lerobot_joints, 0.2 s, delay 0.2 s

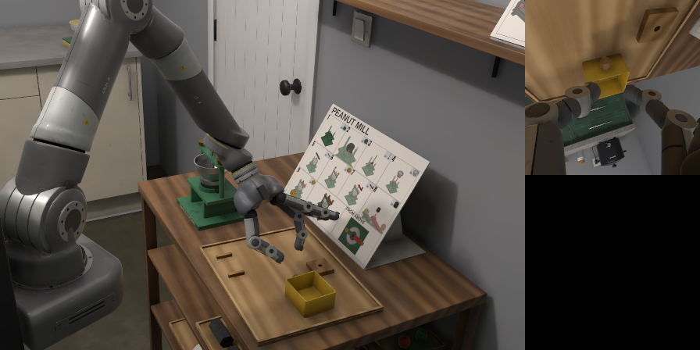R joints -20 32 -20 120 -63 46 60, 541 -147 105, 8 -63 -77, 89 -31 34, 29, tips 0 -27 176, 30 125 157, 0 25 178, -30 123 158. Torso joints 759. Camera -350 -863 855, 67 60 -45, 68 -73 4
{"j1.pos": -20.5, "j2.pos": 31.8, "j3.pos": -19.6, "j4.pos": 119.8, "j5.pos": -62.6, "j6.pos": 45.7, "j7.pos": 59.9, "grip.pos": 19, "thumb_x.pos": 0.0, "thumb_y.pos": -27.4, "thumb_z.pos": 175.8, "index_x.pos": 30.3, "index_y.pos": 124.9, "index_z.pos": 156.8, "middle_x.pos": 0.0, "middle_y.pos": 25.2, "middle_z.pos": 178.0, "ring_x.pos": -30.3, "ring_y.pos": 123.4, "ring_z.pos": 158.2, "t1.pos": 759.1}

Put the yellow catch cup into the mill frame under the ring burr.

{"j1.pos": -19.9, "j2.pos": 35.8, "j3.pos": -20.4, "j4.pos": 119.7, "j5.pos": -63.8, "j6.pos": 41.1, "j7.pos": 64.7, "grip.pos": 19, "thumb_x.pos": 0.0, "thumb_y.pos": -27.5, "thumb_z.pos": 175.8, "index_x.pos": 30.3, "index_y.pos": 124.2, "index_z.pos": 157.7, "middle_x.pos": 0.0, "middle_y.pos": 24.7, "middle_z.pos": 178.0, "ring_x.pos": -30.3, "ring_y.pos": 124.3, "ring_z.pos": 157.8, "t1.pos": 759.2}
